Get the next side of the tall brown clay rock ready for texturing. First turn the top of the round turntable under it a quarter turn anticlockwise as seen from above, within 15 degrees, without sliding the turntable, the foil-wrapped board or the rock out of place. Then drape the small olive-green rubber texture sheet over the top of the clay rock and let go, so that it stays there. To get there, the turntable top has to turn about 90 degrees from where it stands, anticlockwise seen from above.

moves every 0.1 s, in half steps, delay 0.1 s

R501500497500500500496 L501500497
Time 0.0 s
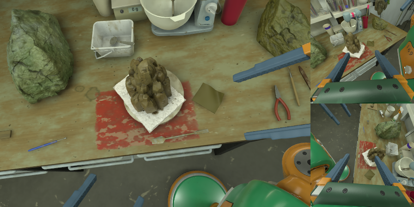C571 R526583272431572502491488599080e599579274 L475596244533556576592500460080e443601168

R503500493499494503500
R507498485499486506492
R512496479498476511500
R515498475497470514494
R517500479496472512500e477548547
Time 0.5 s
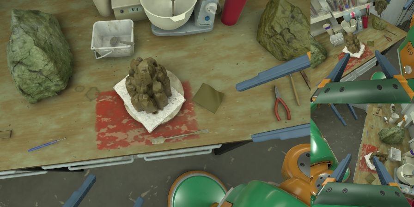C571 R528582269426566489475488596062e597586281 L475596244533556576592500460080e443601167

R518504483497476509492e490538524 L502500499
R516510489497478507500
R521518495496478508490
R522528504495478511500
R518542519495480511493
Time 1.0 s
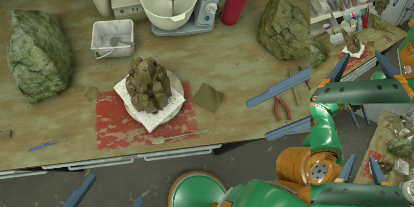C571 R532585267424559471457489590044e598594280 L475596244533556576592500460080e443601167

R510552532495486506500
R498560540497492502496
R490564541497496499500
R483564539499500498494
R477566537
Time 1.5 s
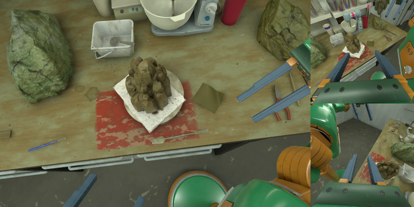C571 R532599277424551459448490585027e603601272 L475596244533556576592500460080e443601167

R470574538501504497496
R463580535
R458580531501506497497
R457576525e493504515
R459570518502506496495e488504521
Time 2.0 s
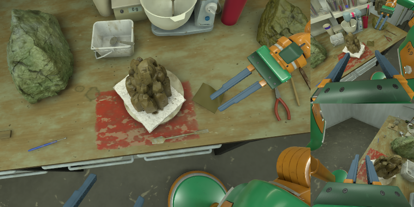C571 R522619286423550460450492586020e602602274 L475596244533556576592500460080e443601167

R453572516502508496500
R440582512502510496497
R439580506502510496500
R448568502502510496497
R449564496501510497500
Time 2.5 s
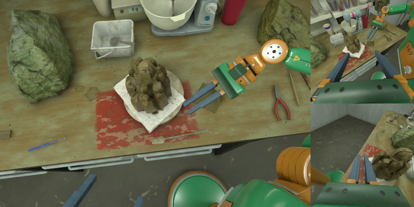C571 R507639289422551464455493589008e597602282 L475596244533556576592500460080e443601168

R441566492501512497500
R434568489502514496500
R431568484502516496492
R434562482499518496500
R440554480499518496500
